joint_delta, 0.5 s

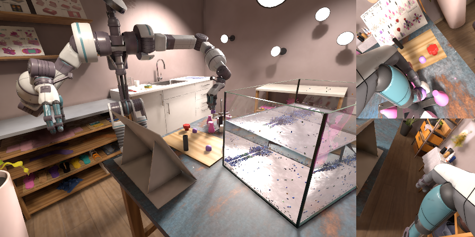R joints -2 44 14 141 39 -87 26, 447 -362 252, 0 0 -100, 100 0 0, 119, tips 21 -14 152, 30 130 154, 6 130 155. L joints 81 96 -103 108 126 -43 -83, 394 512 140, 0 0 -100, -36 93 0, 8, tips 21 -44 153, 30 -72 155, 6 -72 154. Torso joints 550. Camera 1262 -199 470, -84 42 -34, 47 88 -7

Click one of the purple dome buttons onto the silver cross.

R507501494500498496503500t500500500i500500500 L488483487481518519473501t499500500i500500500m500501500
